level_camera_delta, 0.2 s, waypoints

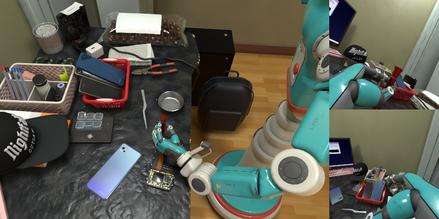R 65 288 686, -17 61 -77, -98 -5 17, 63, tips 10 -8 81, 14 69 82, 3 70 83, -8 70 80, -19 69 68. L 10 536 354, -17 -4 99, 95 27 17, 6, tips 12 -25 81, 13 -42 84, 2 -40 83, -9 -39 81, -14 -26 40. Camera 632, 2 80 60, 100 -2 0

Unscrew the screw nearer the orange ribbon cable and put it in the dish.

R500500500500500500500 L500502501500500500494t499486494i500511497m500505498r500501500l501500500
